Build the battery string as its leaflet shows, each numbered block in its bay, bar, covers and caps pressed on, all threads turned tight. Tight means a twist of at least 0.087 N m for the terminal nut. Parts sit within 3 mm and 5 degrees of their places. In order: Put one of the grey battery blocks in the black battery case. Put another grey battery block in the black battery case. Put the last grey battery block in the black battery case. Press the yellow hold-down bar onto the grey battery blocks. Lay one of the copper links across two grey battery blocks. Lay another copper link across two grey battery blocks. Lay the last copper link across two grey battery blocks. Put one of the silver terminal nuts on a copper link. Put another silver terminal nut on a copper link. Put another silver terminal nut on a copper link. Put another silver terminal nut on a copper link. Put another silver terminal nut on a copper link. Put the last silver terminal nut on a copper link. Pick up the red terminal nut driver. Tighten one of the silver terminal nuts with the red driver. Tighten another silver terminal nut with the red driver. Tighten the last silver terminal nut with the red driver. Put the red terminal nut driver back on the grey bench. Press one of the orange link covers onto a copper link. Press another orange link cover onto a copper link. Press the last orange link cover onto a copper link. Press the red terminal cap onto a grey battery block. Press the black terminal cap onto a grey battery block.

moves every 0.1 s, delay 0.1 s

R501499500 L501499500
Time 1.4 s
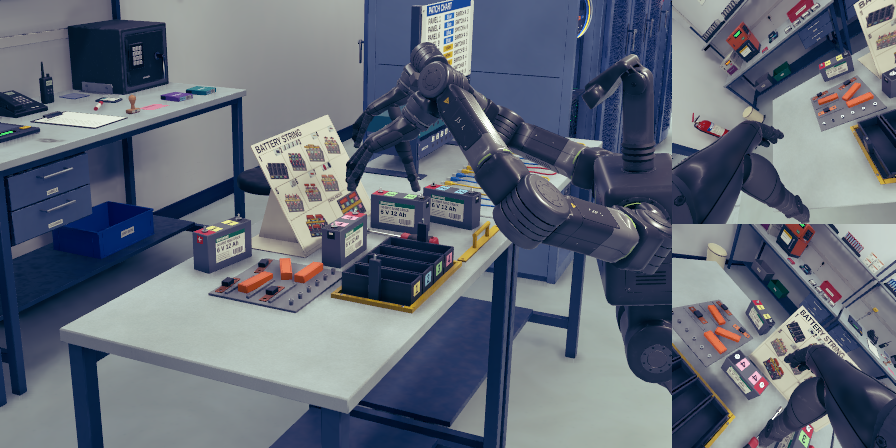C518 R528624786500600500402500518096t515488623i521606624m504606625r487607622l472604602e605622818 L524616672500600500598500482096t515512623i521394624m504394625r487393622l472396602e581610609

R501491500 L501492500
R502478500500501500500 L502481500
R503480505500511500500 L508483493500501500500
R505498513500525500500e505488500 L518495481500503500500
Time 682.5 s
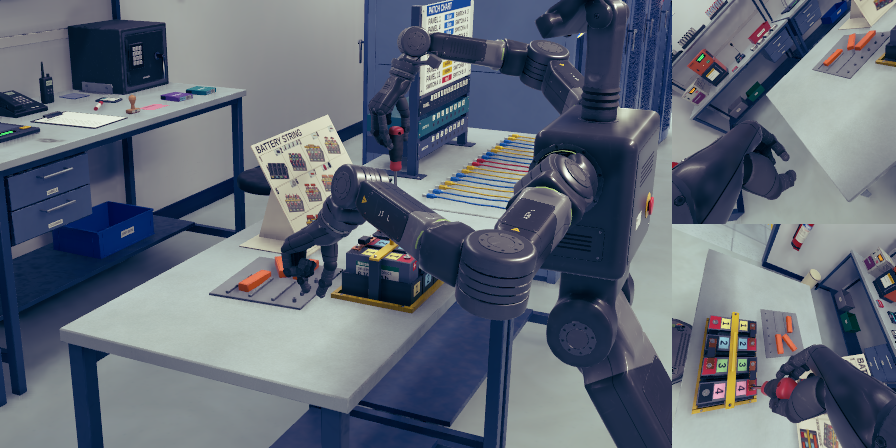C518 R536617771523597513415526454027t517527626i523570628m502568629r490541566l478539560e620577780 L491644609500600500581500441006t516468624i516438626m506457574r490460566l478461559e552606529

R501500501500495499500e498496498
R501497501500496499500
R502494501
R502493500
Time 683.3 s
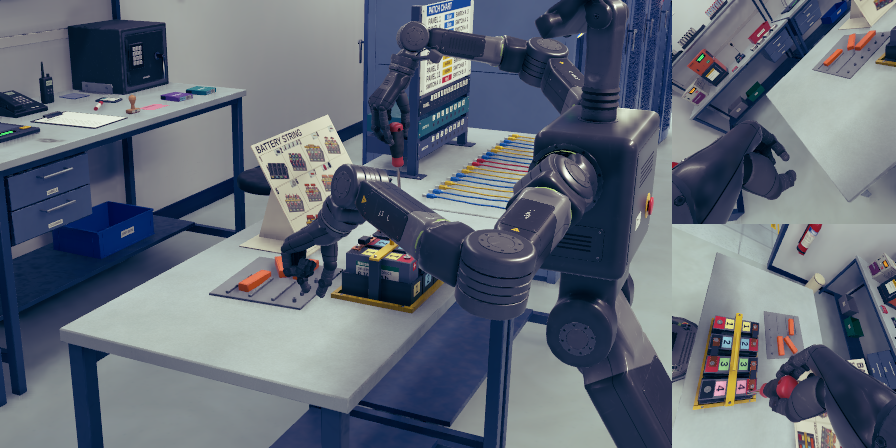C518 R536615772523596514418527450027t517528626i523571629m502569629r490541566l478539560e619575779 L491644609500600500581500441006t516468624i516438626m506457574r490460566l478461559e552606529

hold
hold
hold
hold
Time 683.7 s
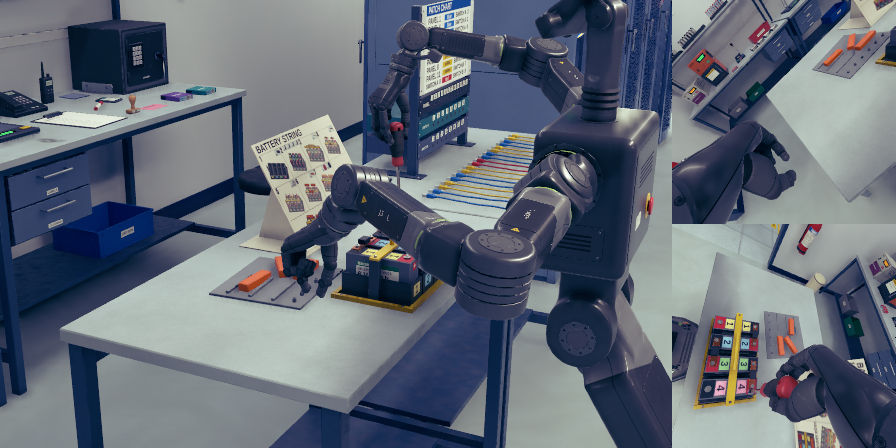C518 R536615772523596514418527450027t517528626i523571629m502569629r490541566l478539560e619575779 L491644609500600500581500441006t516468624i516438626m506457574r490460566l478461559e552606529

hold
hold
hold
R501494500
R501488500
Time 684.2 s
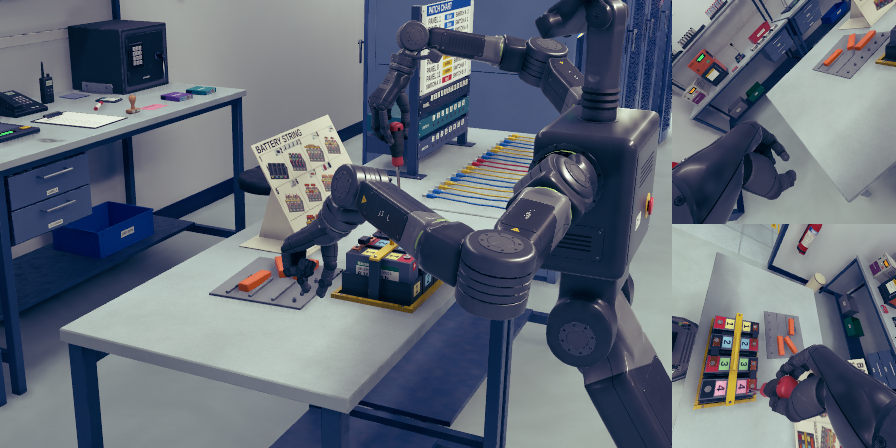C518 R536615772523596514418527450027t517528626i523571629m502569629r490541566l478539560e619575779 L491644609500600500581500441006t516468624i516438626m506457574r490460566l478461559e552606529

R501483499
R504480495500501500500
R512482484500504501500
R520485472500507501500
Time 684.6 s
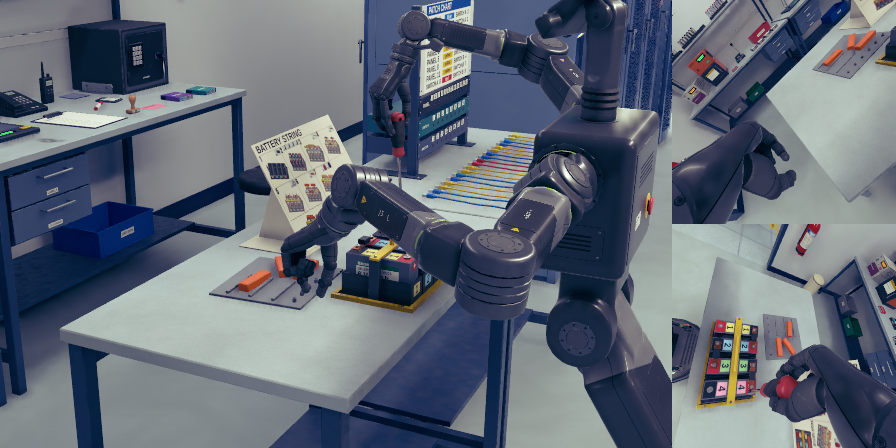C518 R537608770523596513417527451027t517528626i523571629m502569629r490541566l478539560e619573778 L491644609500600500581500441006t516468624i516438626m506457574r490460566l478461559e552606529

R525487465500509501500e523492501
R526488463500509500500e522491500
R525497465500509500500e520496501
R522507467500508500500e518500502
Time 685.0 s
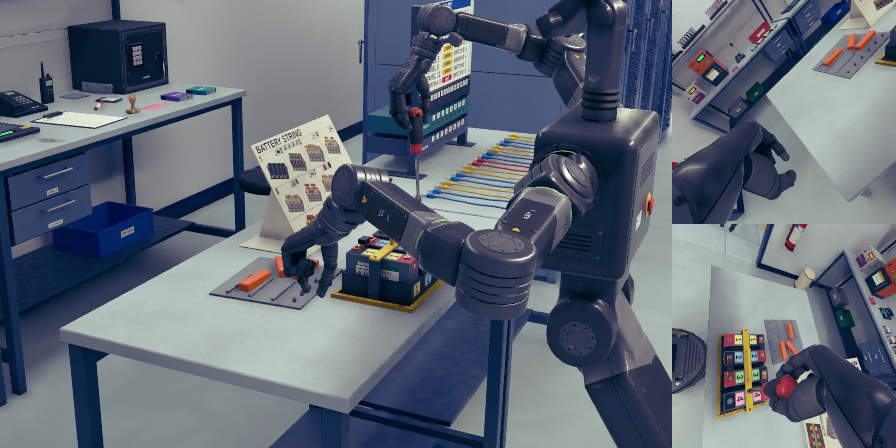C518 R547603755524597511411526462027t517528626i523571629m502569629r490541566l478539560e628570778 L491644609500600500581500441006t516468624i516438626m506457574r490460566l478461559e552606529

R519517472499507500500
R514521479499505500500
R509519488499503500500
R505512495500502500500
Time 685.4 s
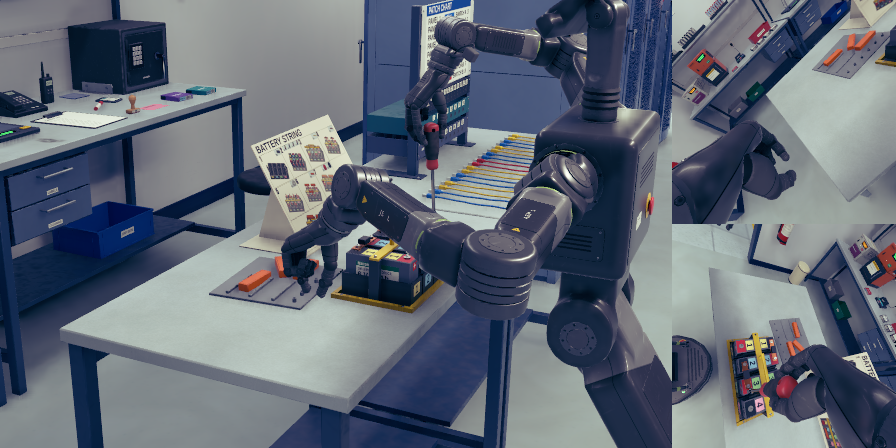C518 R554611744524597509408526470027t517528626i523571629m502569629r490541566l478539560e634571779 L491644609500600500581500441006t516468624i516438626m506457574r490460566l478461559e552606529

R501505499
R500501500
hold
hold
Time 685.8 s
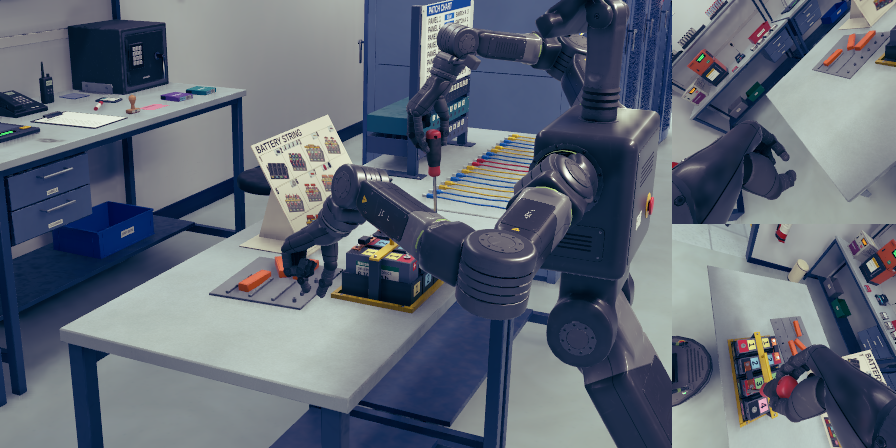C518 R554613743524597509408526471027t517528626i523571629m502569629r490541566l478539560e634572780 L491644609500600500581500441006t516468624i516438626m506457574r490460566l478461559e552606529

hold
hold
hold
R499500501
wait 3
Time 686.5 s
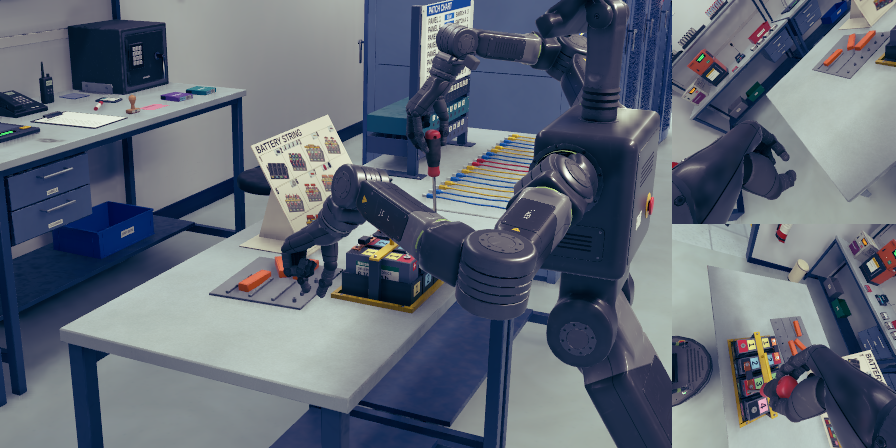C518 R554613744524597509408526471027t517528626i523571629m502569629r490541566l478539560e634572780 L491644609500600500581500441006t516468624i516438626m506457574r490460566l478461559e552606529

hold
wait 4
R503499502498504505500
R504500502496507508500
R504500502497506507500
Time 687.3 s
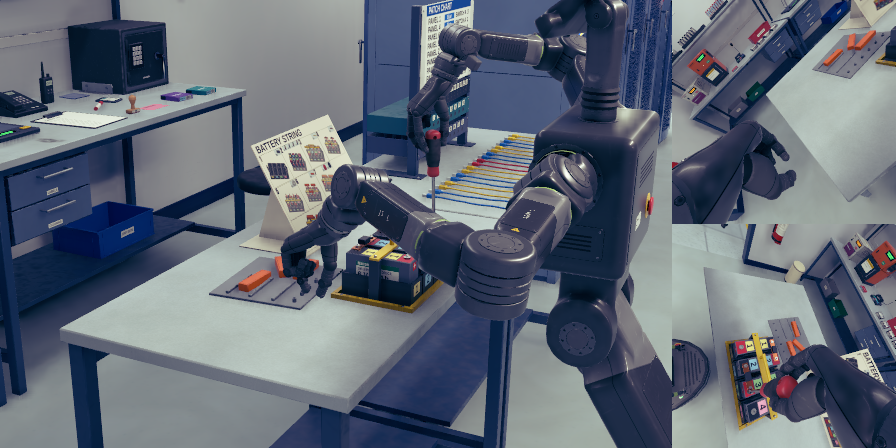C518 R554613744520598506406521474027t517528626i523571629m502569629r490541566l478539560e636573780 L491644609500600500581500441006t516468624i516438626m506457574r490460566l478461559e552606529

hold
R500500501
hold
hold
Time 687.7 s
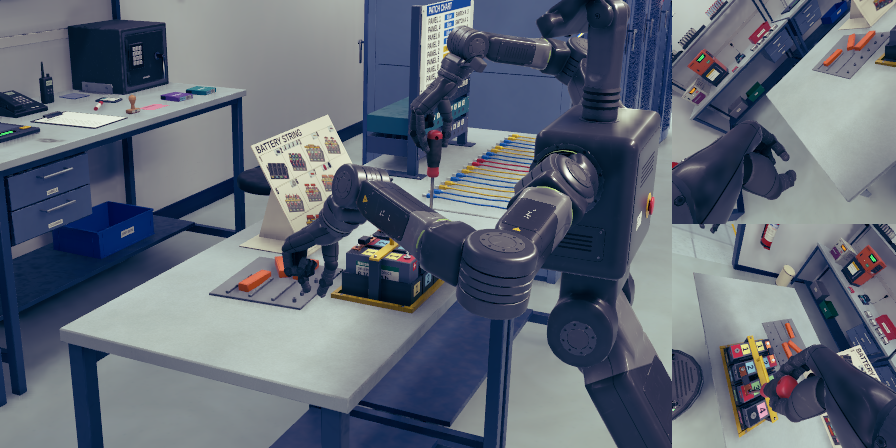C518 R555614744516599504404517477027t517528626i523571629m502569629r490541566l478539560e640575781 L491644609500600500581500441006t516468624i516438626m506457574r490460566l478461559e552606529

hold
hold
R501500500
hold
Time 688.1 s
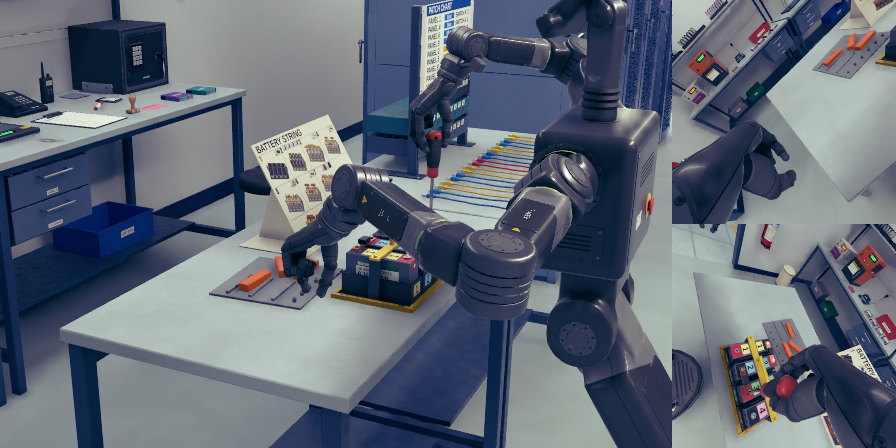C518 R555614744516599504404517477027t517528626i523571629m502569629r490541566l478539560e640575781 L491644609500600500581500441006t516468624i516438626m506457574r490460566l478461559e552606529

hold
R500499501
hold
R500499501500499500500
R500498501499495500500
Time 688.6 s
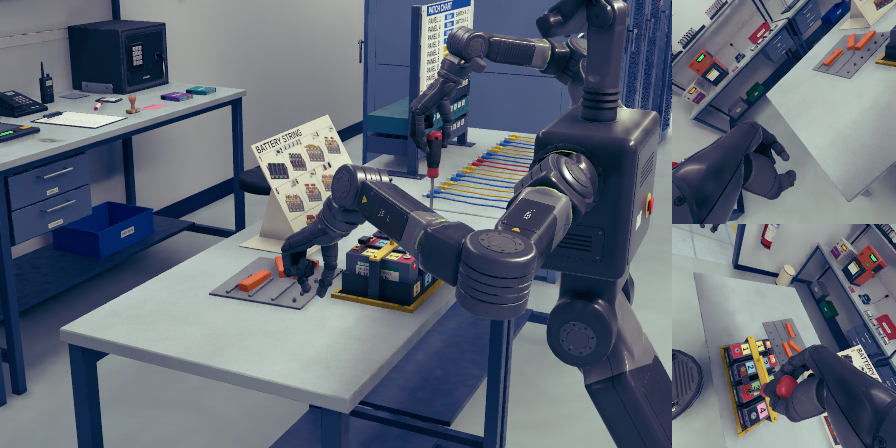C518 R555614744516599504404517477027t517528626i523571629m502569629r490541566l478539560e640576781 L491644609500600500581500441006t516468624i516438626m506457574r490460566l478461559e552606529

R500498501499491500500
R500499501499493500500
hold
hold
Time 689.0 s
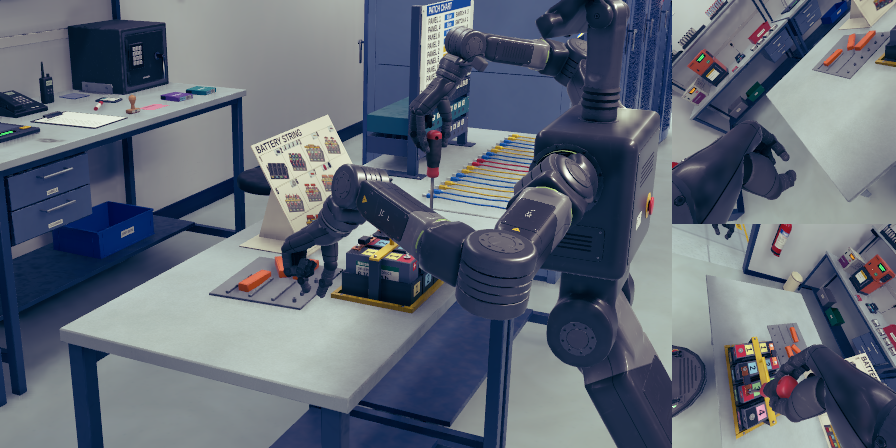C518 R555614744516599504407517469027t517528626i523571629m502569629r490541566l478539560e639576781 L491644609500600500581500441006t516468624i516438626m506457574r490460566l478461559e552606529

R500500500
hold
hold
hold
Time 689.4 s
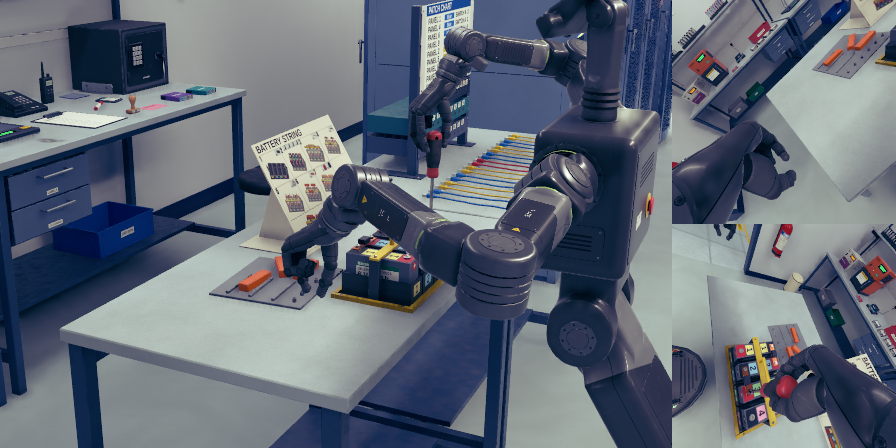C518 R555614744516599504407517468027t517528626i523571629m502569629r490541566l478539560e639577781 L491644609500600500581500441006t516468624i516438626m506457574r490460566l478461559e552606529

hold
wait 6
R501500502
R501501502
R501502502
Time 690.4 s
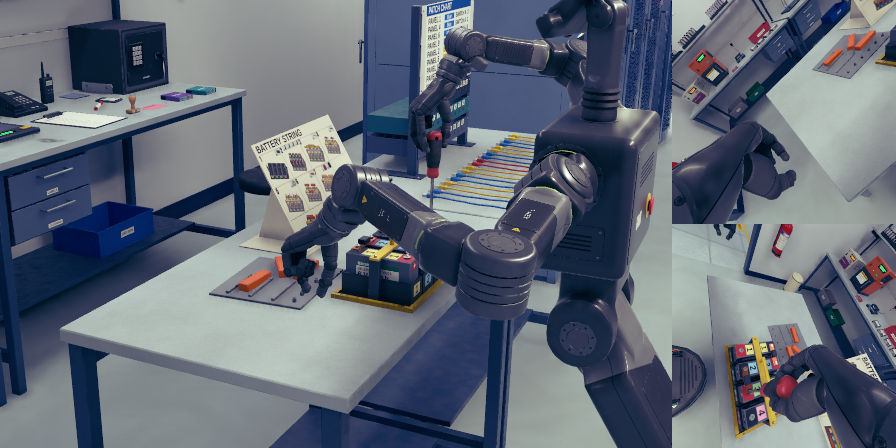C518 R555614745516599504407517469027t517528626i523571629m502569629r490541566l478539560e640577781 L491644609500600500581500441006t516468624i516438626m506457574r490460566l478461559e552606529

R500502501
hold
R500501500
hold
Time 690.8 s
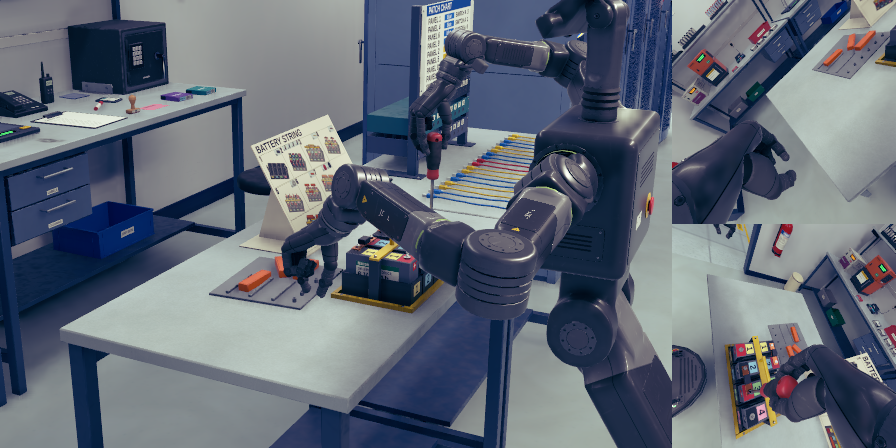C518 R555615745516599504407517468027t517528626i523571629m502569629r490541566l478539560e640577782 L491644609500600500581500441006t516468624i516438626m506457574r490460566l478461559e552606529

hold
hold
R499500501500492500500
R498500501500487500500
R498500500500496500500e498496499
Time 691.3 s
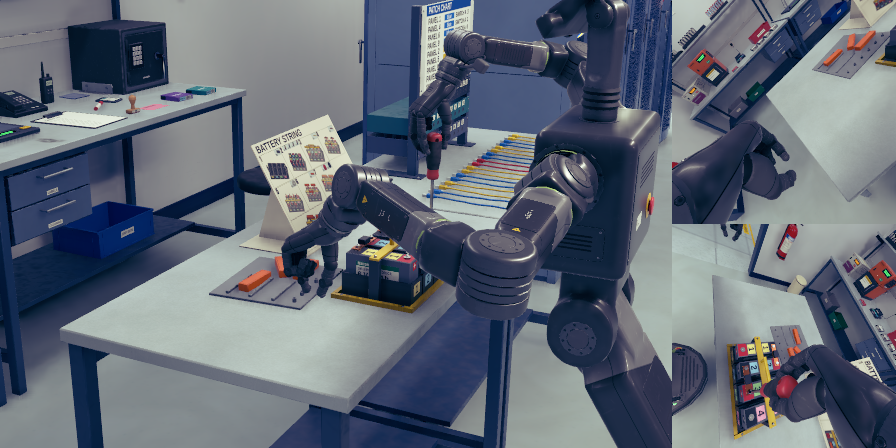C518 R555615745516599505409517462027t517528626i523571629m502569629r490541566l478539560e639577782 L491644609500600500581500441006t516468624i516438626m506457574r490460566l478461559e552606529

R499499499500510500500
R501498498500518500500
R503499498500517500500
R504499500500503500500
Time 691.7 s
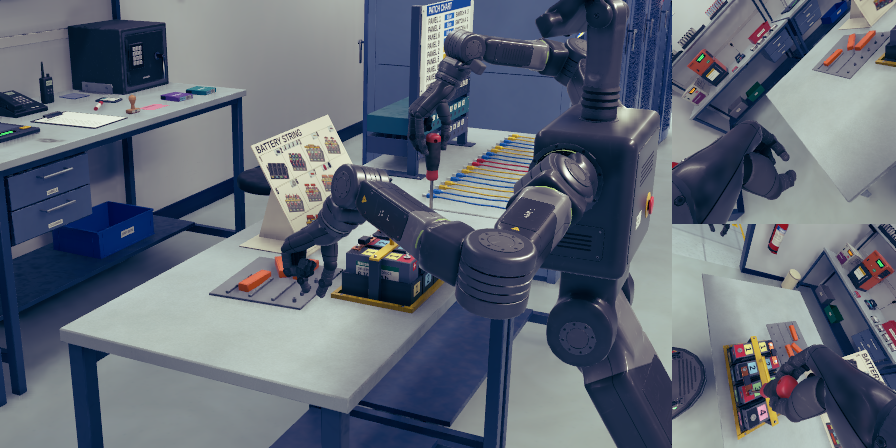C518 R555615744517599503405517475026t517529626i523571629m502569629r490541566l478539560e639576781 L491644609500600500581500441006t516468624i516438626m506457574r490460566l478461559e552606529

R503499501500489500500
R502499503500482500500
R501499504500484500500
R499500504500497500500
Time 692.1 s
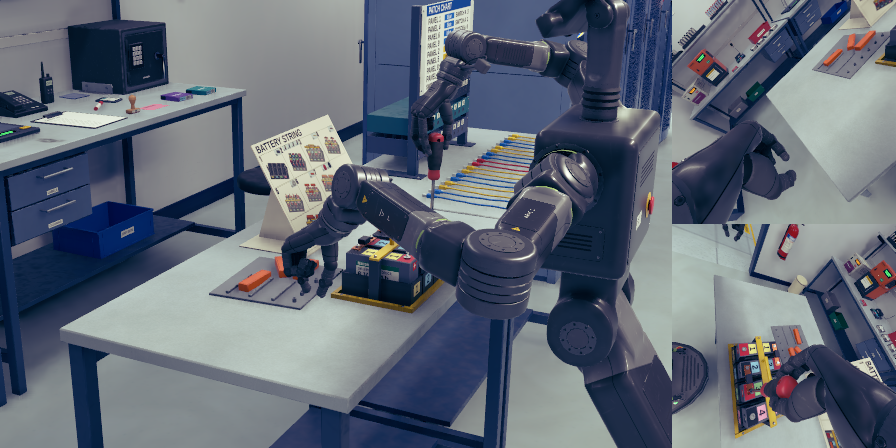C518 R556615745516599506409517462027t517528626i523571629m502569629r490541566l478539560e640577782 L491644609500600500581500441006t516468624i516438626m506457574r490460566l478461559e552606529

R498499503500510500500
R498499502500518500500e503494498
R498499500500517500500
R498499499500504500500
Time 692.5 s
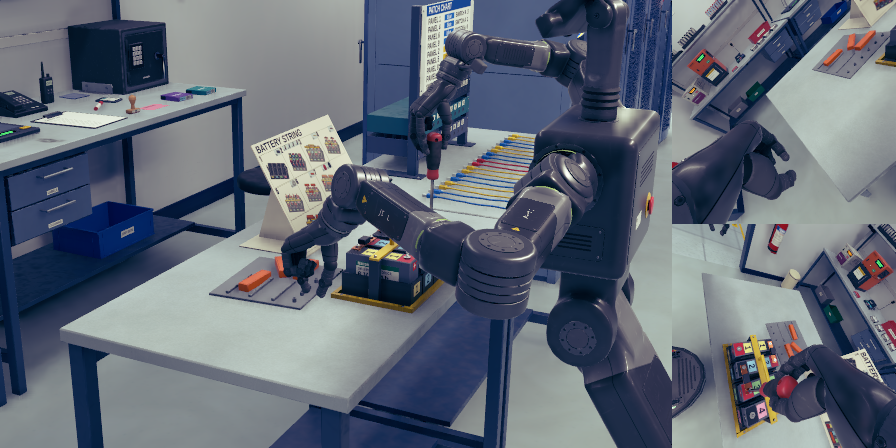C518 R555615745516599503405517475027t517529626i523571629m502569629r490541566l478539560e640577781 L491644609500600500581500441006t516468624i516438626m506457574r490460566l478461559e552606529

R498499498500489500500
R499500498500482500500
R500500498500483500500
R501500498500496500500
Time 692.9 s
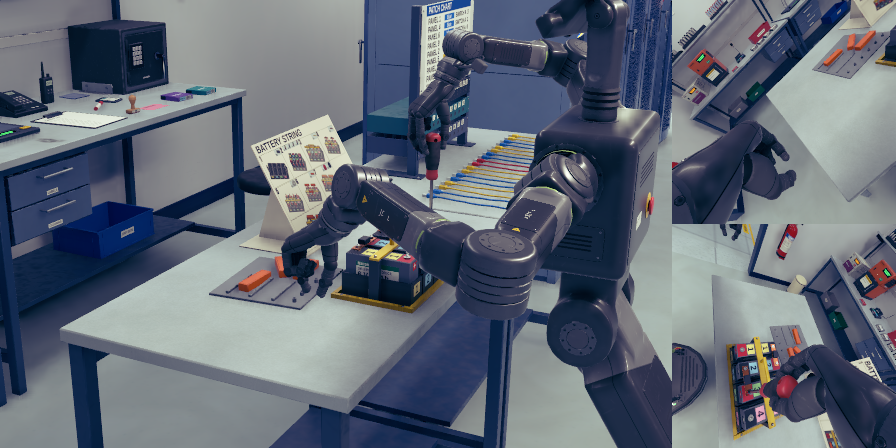C518 R554615745516599506409517462026t517529626i523571629m502569629r490541566l478539560e639577781 L491644609500600500581500441006t516468624i516438626m506457574r490460566l478461559e552606529

R502499499500510500500
R504499500500518500500
R504499501500517500500e506495498
R503499503500504500500
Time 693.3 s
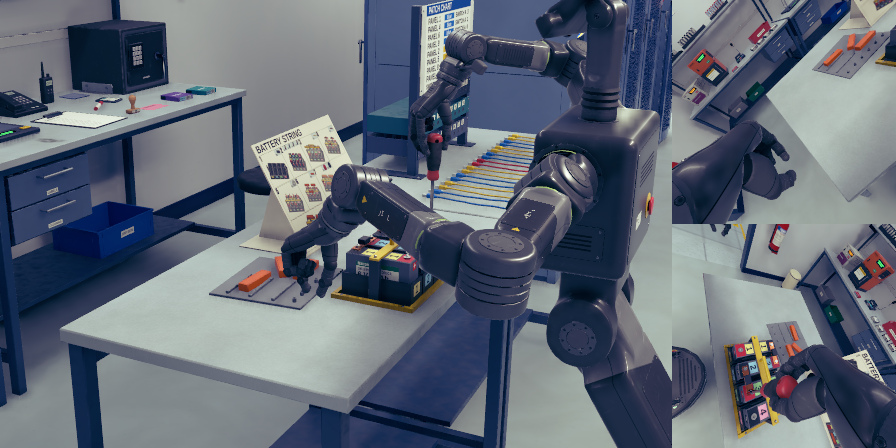C518 R555615744517599503405517475027t517529626i523571629m502569629r490541566l478539560e640577781 L491644609500600500581500441006t516468624i516438626m506457574r490460566l478461559e552606529

R501499503500489500500
R499499504500482500500
R498499503500484500500
R498499502500496500500
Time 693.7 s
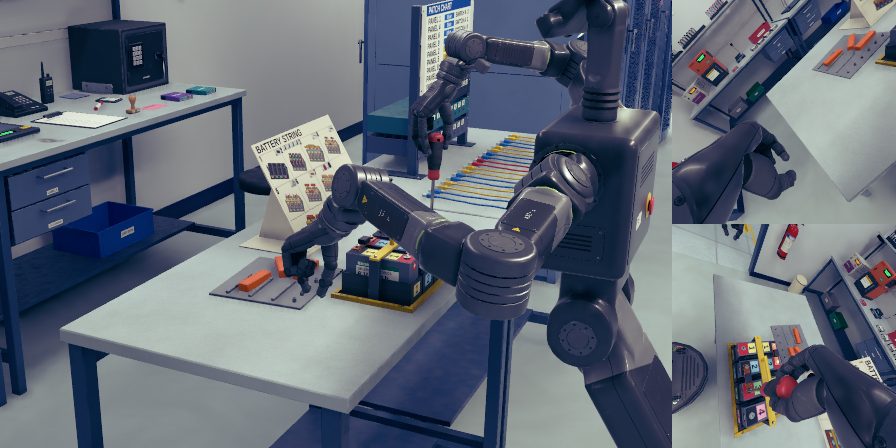C518 R556615745516599506409517462027t517529626i523571629m502569629r490541566l478539560e640577781 L491644609500600500581500441006t516468624i516438626m506457574r490460566l478461559e552606529

R498500500500509499500
R499500498500510500500
R501500498500505500500
hold
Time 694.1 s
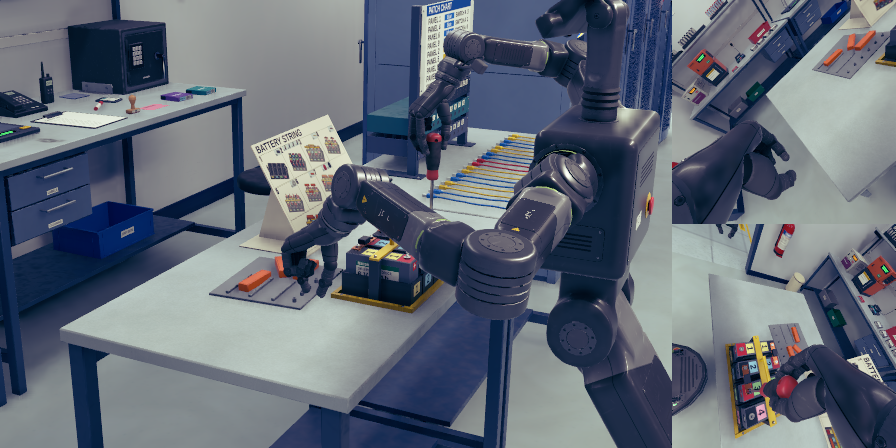C518 R555615745516599504407517468026t517529626i523571629m502569629r490541566l478539560e640577781 L491644609500600500581500441006t516468624i516438626m506457574r490460566l478461559e552606529

hold
R500499500
hold
R500499500
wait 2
R500501501
R500503501
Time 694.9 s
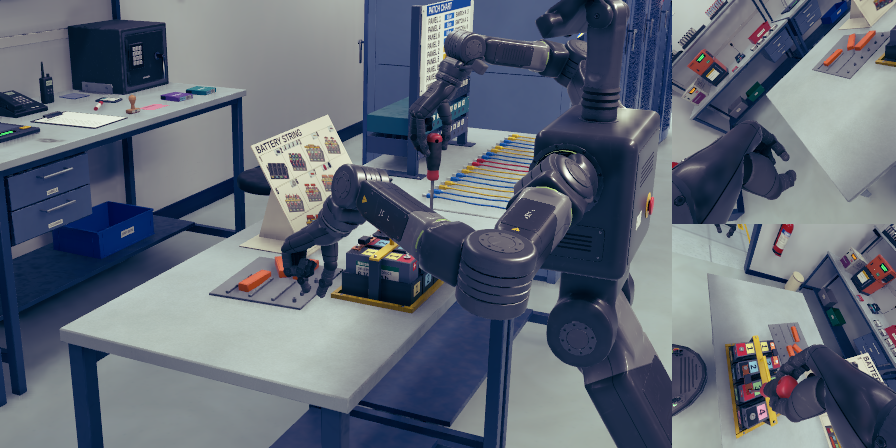C518 R555615745517599504407517468026t517529626i523571629m502569629r490541566l478539560e640577781 L491644609500600500581500441006t516468624i516438626m506457574r490460566l478461559e552606529

R500505500
R500505500
hold
R501501501
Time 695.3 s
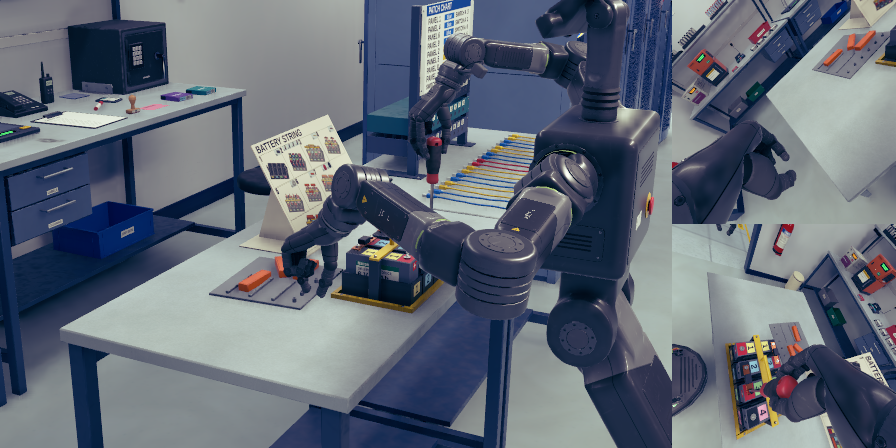C518 R555617745516599504407517468026t517529626i523571629m502569629r490541566l478539560e640578782 L491644609500600500581500441006t516468624i516438626m506457574r490460566l478461559e552606529

hold
hold
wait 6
R500500501500505500500
R500500500500513500500e503496499
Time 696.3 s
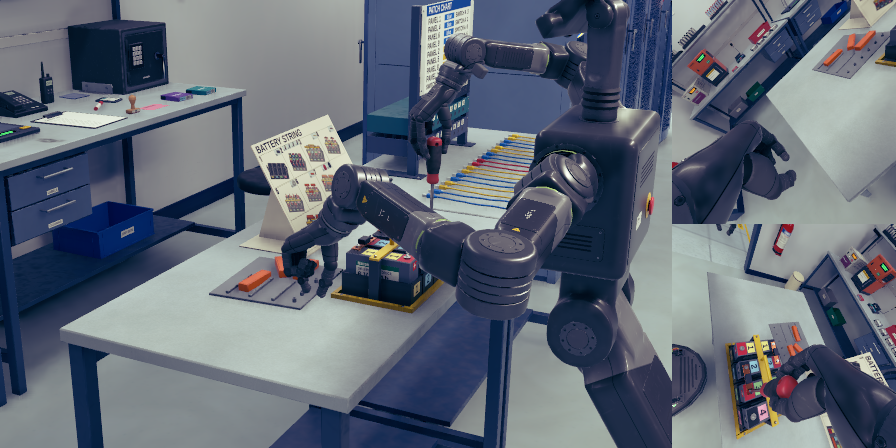C518 R555617745516599504407517468026t517529626i523571629m502569629r490541566l478539560e640578782 L491644609500600500581500441006t516468624i516438626m506457574r490460566l478461559e552606529

R501501500500530500500
R501501500500546499500e499486496
R501501500500553499500
R500501500500554500500e486475491
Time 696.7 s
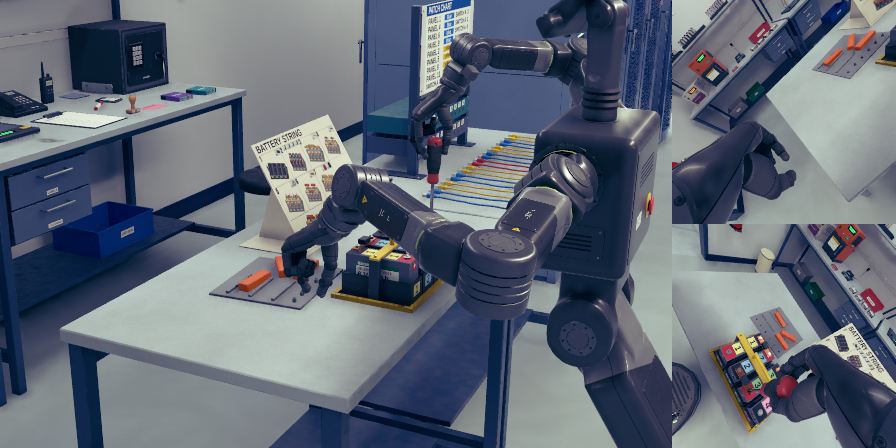C518 R555617744517598497402517508027t517529626i523571629m502569629r490541566l478539560e640575781 L491644609500600500581500441006t516468624i516438626m506457574r490460566l478461559e552606529

R500501500500555500500
R500501500500555500500
R500501500500555499500e469472484
R500501500500555499500
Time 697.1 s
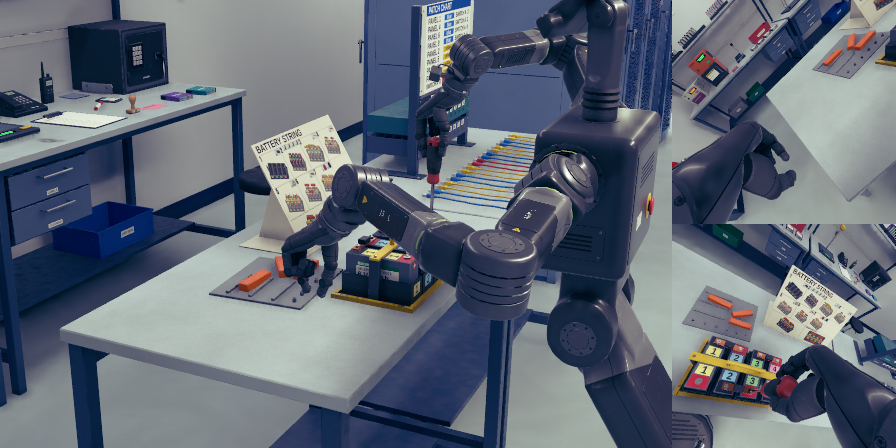C518 R555617744509599486436517575026t517529626i523571629m502569629r490541566l478539560e633564777 L491644609500600500581500441006t516468624i516438626m506457574r490460566l478461559e552606529

R500501500500555499500
R500501500500556499500e468480480
R500501500499555499500
R500501500499552499500
